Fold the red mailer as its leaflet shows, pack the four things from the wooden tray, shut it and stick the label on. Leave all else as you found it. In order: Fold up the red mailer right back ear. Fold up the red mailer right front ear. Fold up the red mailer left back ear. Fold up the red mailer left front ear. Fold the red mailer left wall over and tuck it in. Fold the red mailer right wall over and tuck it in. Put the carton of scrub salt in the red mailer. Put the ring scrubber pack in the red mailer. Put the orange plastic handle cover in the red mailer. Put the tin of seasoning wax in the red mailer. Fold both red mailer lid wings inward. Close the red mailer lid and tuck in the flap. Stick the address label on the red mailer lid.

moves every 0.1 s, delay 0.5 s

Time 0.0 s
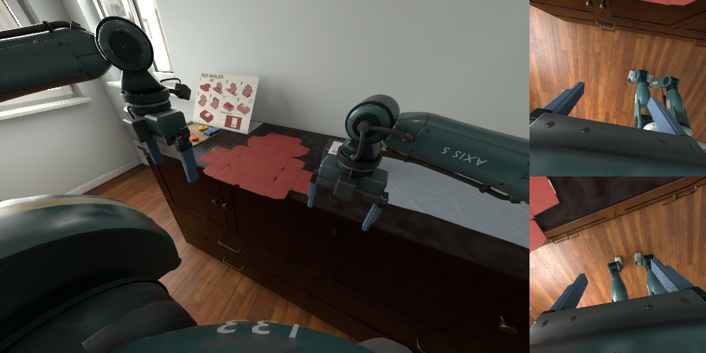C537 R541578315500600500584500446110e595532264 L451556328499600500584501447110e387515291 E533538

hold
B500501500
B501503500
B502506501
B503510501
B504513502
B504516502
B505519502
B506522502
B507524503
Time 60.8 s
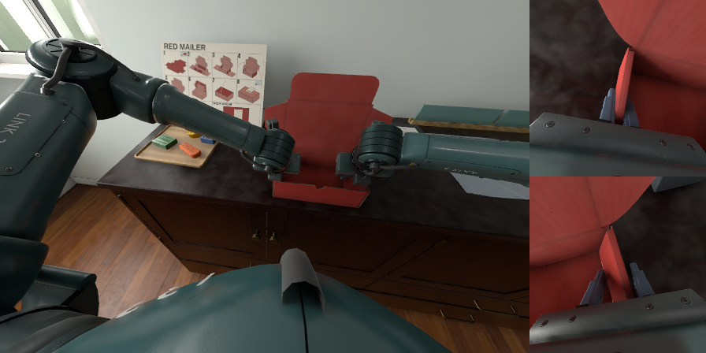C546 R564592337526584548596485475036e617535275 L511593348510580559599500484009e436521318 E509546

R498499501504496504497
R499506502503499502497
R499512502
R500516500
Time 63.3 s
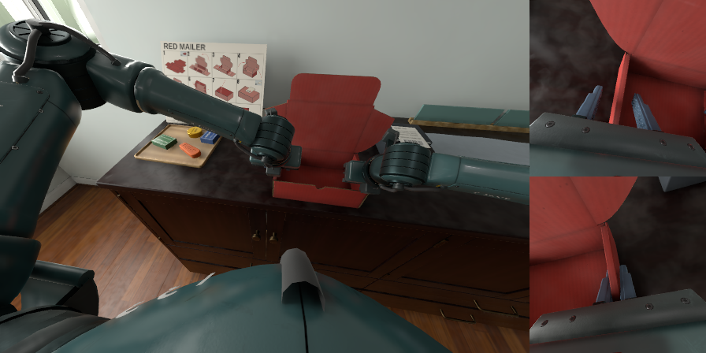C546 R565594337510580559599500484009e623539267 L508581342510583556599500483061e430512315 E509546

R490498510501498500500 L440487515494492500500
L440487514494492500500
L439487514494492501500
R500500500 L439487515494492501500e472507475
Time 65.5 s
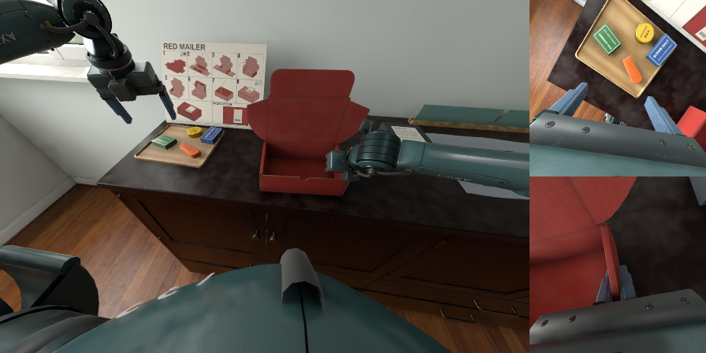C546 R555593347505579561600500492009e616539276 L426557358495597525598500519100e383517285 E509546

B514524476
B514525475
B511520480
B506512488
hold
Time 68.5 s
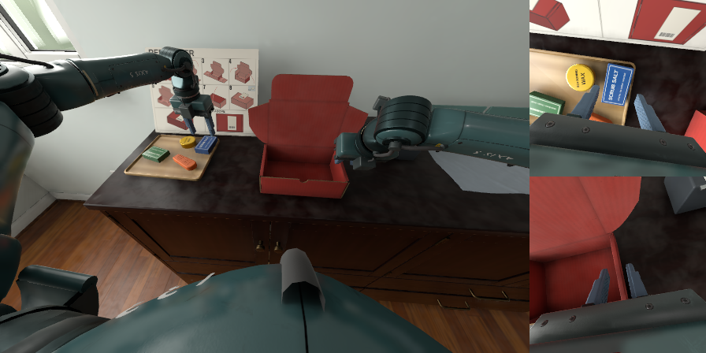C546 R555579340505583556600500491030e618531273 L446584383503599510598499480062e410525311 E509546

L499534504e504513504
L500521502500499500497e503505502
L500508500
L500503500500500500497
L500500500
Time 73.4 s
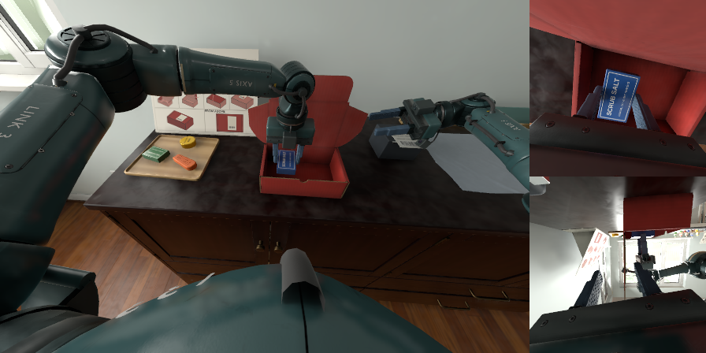C546 R577563363403520515487513402055e607549283 L516584347502599510599499490051e445518318 E509546

hold
hold
hold
L501519501
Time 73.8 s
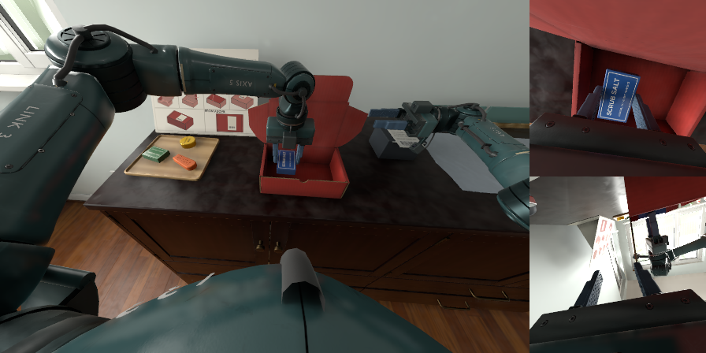C546 R578561367403507522478500403055e605551285 L516584347502599510599499490051e445518317 E509546

L501535502
R500500500 L500534501
L500518500500500500516
L500507499
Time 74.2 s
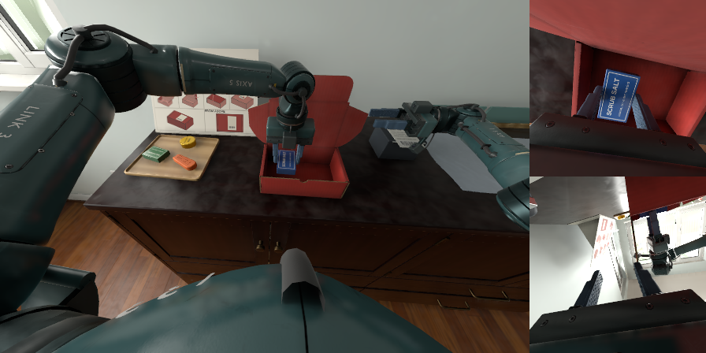C546 R578561367403507522478500403055e605551285 L516584347502599510599499490051e445518318 E509546

hold
hold
L500496500500500500505
L500474500
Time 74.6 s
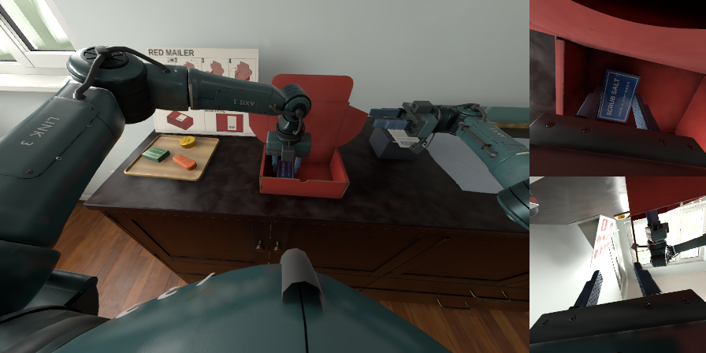C546 R578561367403507522478500403055e605551285 L516595348502599510599499490056e446524319 E509546

L498453500500499500500e496473494
L490448500500495500500
L477458499500490500500
L460475500500483500500
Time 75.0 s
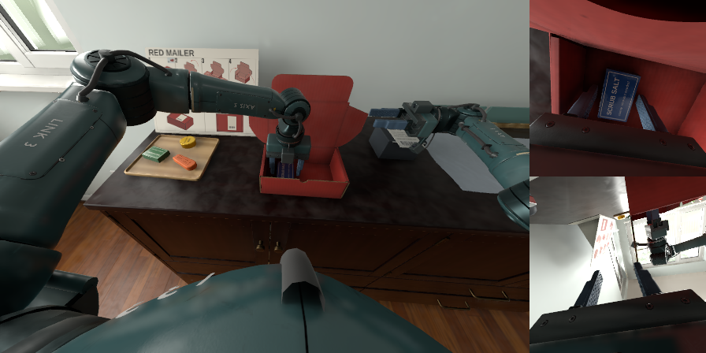C546 R578561367403507522478500403055e605551285 L516596347502599510599499490072e446524319 E509546

L447488500500477500500
L439497500500473501500
L437498501500472501500
L437499503499473500500e453499483
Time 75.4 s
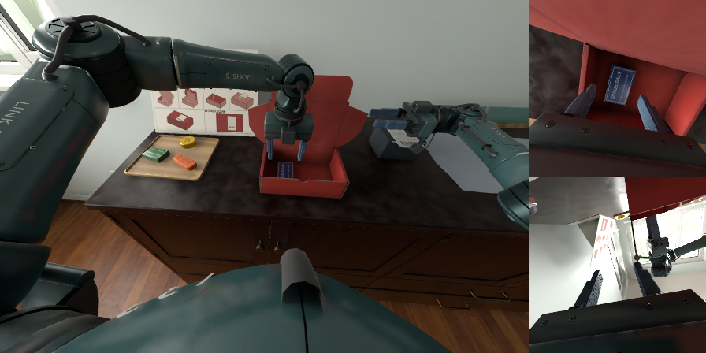C546 R578561367403507522478500403055e605551285 L511577348501599510600499497072e441514316 E509546

L438499507499476500500e457499481
L439500512500479500500
L440501517500482501500
L440501519500483501500
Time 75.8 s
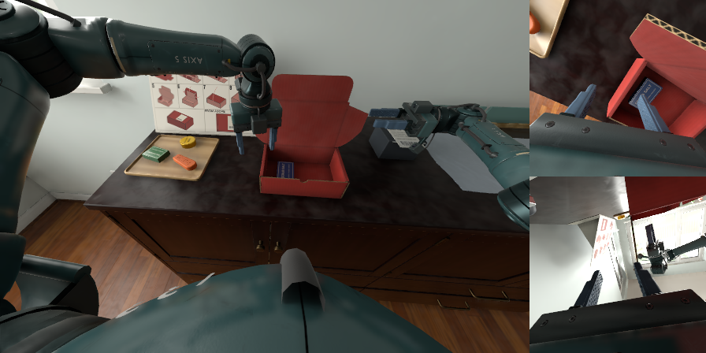C546 R578561367403507522478500403055e605551285 L488574348497599510595499532072e421511312 E509546

L440501520500484500500
L440501520500484500500e477506484
L440501520500484500500
L441500520500484500500
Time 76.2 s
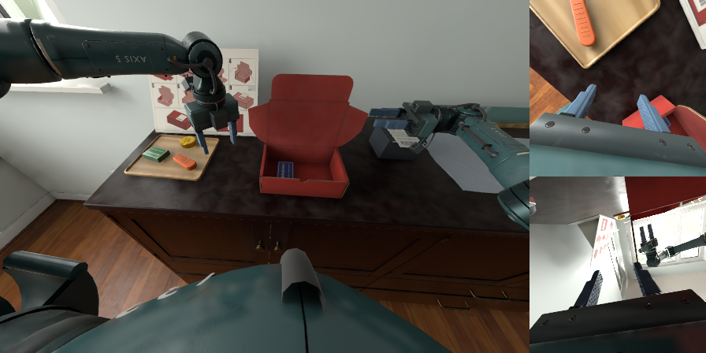C546 R578561367403507522478500403055e605551285 L462574352494599509580499560072e404512304 E509546

L441501520500484501500
L441502520500484501500
L443504519500484501500
L457518515500488500500e498507500
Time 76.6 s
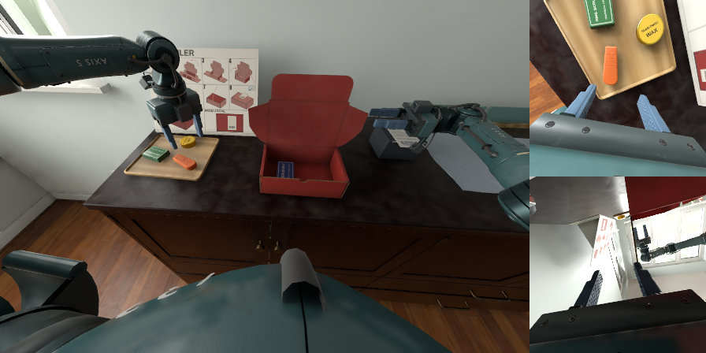C546 R578561367403507522478500403055e605551285 L437574360493600507564499577072e395515298 E509546

L474532509500493500500
L489526504
L497511501501499501500
hold
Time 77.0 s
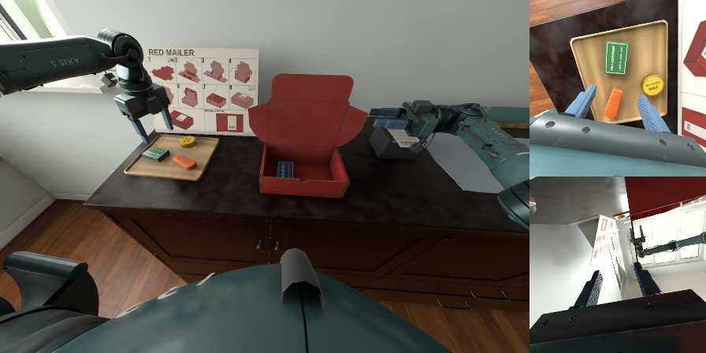C546 R578561367403507522478500403055e605551285 L416575367491600505547500588072e391518296 E509546

hold
hold
hold
L498519499
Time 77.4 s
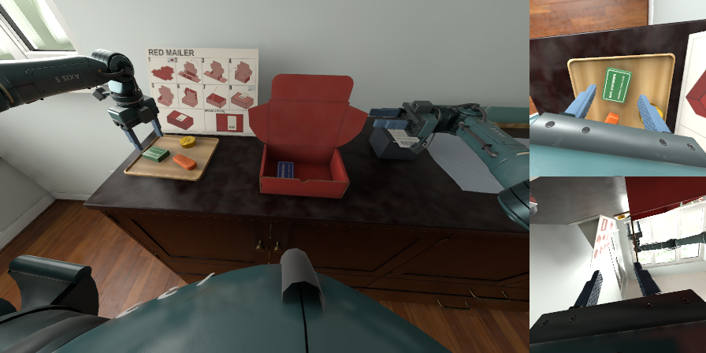C546 R578561367403507522478500403055e605551285 L406584370491599504538500592072e390522296 E509546

L496535498
L496535497
L499521499500500500497
L500509500
L500503500500500500497
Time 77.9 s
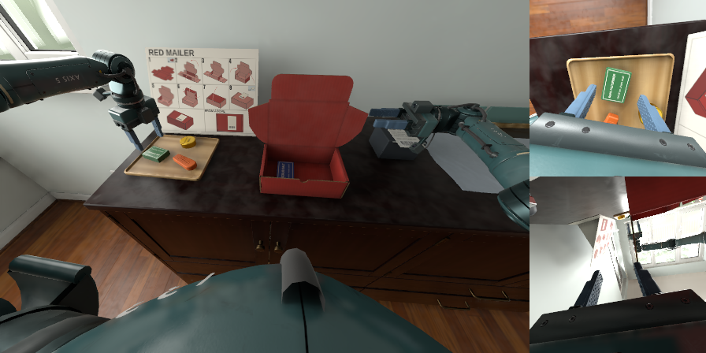C546 R578561367403507522478500403055e605551285 L406584370490599505538499592072e390523296 E509546

L500500500
L500500500500500500497
hold
L500500500500500500497
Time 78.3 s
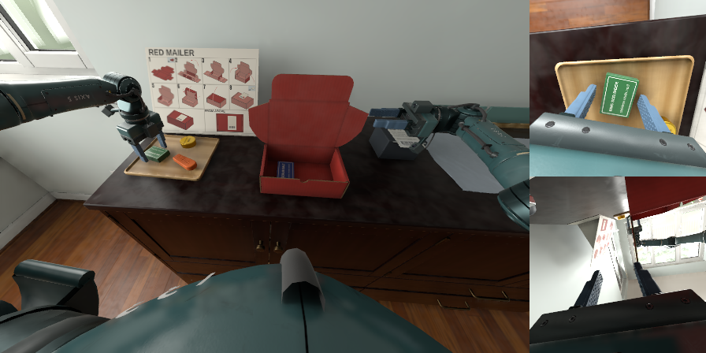C546 R578561367403507522478500403055e605551285 L405597369490599504538500592069e390527297 E509546

hold
L500499500500500500497
hold
L500500500500500500497
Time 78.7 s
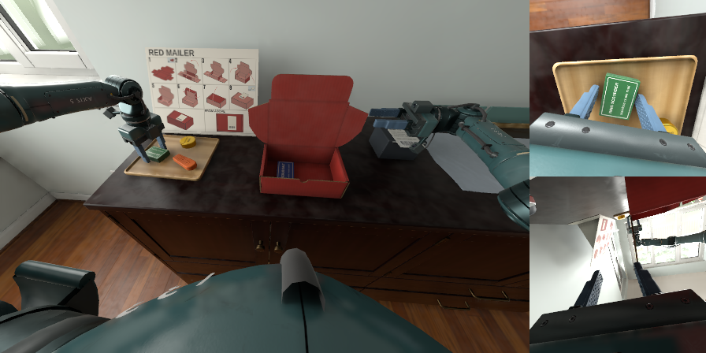C546 R578561367403507522478500403055e605551285 L405597369490599504538500592064e390527297 E509546

hold
L500500500500500500497
L500500500
L500500500500500500497
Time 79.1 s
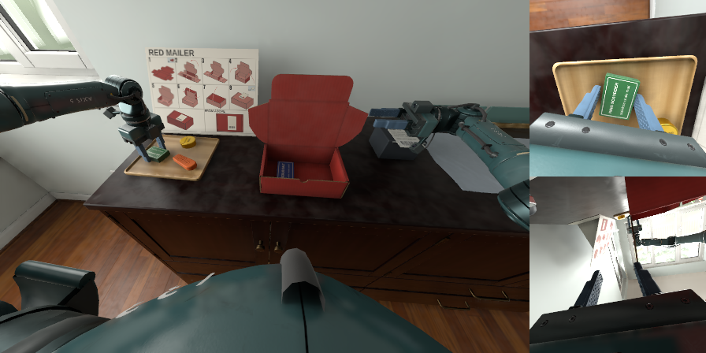C546 R578561367403507522478500403055e605551285 L405597369490599504538500592058e390527297 E509546

hold
L500496500
L500473500500500500497
L502449500500501500500
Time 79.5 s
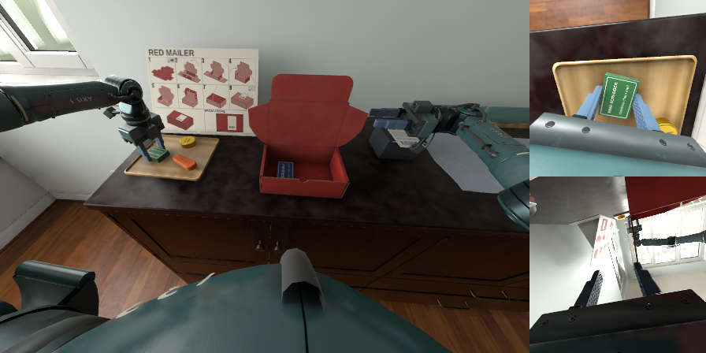C546 R578561367403507522478500403055e605551285 L405597369490599504538500592052e390527297 E509546

L510442497500503500500e501478494
L521453493500506500500e502480495
L539473487500510500500e503486498
L554490483500514500500e505491502
L562499480500517500500e509493507
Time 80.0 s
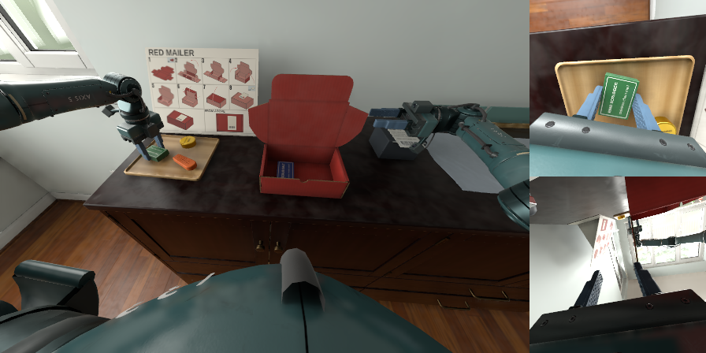C546 R578561367403507522478500403055e605551285 L405590369490599504538500592052e390523295 E509546

L564500480500517500500e513492510
L564500480499517500500
L564500480499517500500
L565500479500517500500
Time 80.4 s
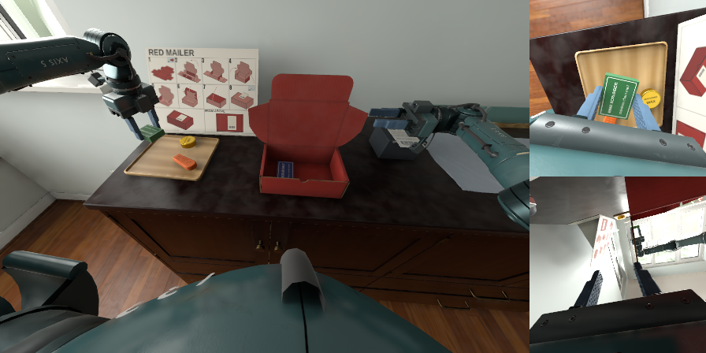C546 R578561367403507522478500403055e605551285 L416573366491599506548499588051e391517295 E509546

L564500479500518499500e529490517
L564500481500518499500
L564500483500518500500
L566501487499518500500
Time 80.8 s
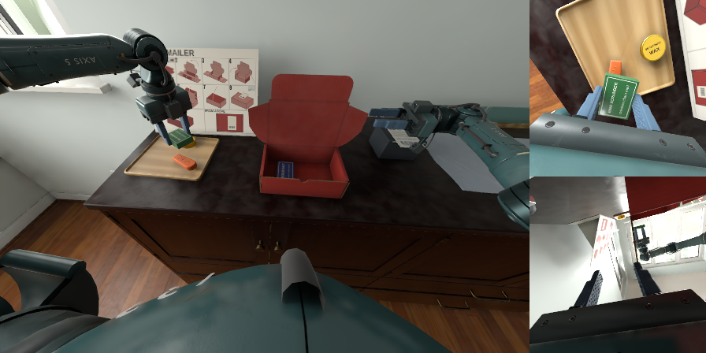C546 R578561367403507522478500403055e605551285 L443574358492599507568500573051e397514300 E509546

L567501493499518500500
L567501496500519499500e553499517
L567501497500520499500e555500513
L567501498500520499500e557503509
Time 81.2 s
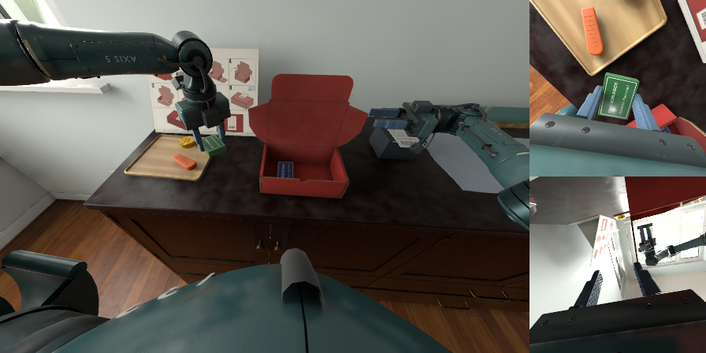C546 R578561367403507522478500403055e605551285 L470574350494599509584500554051e411510307 E509546

L568501498500519499500
L568501498501519500500
L565503498501519500500
L550518499500515499500
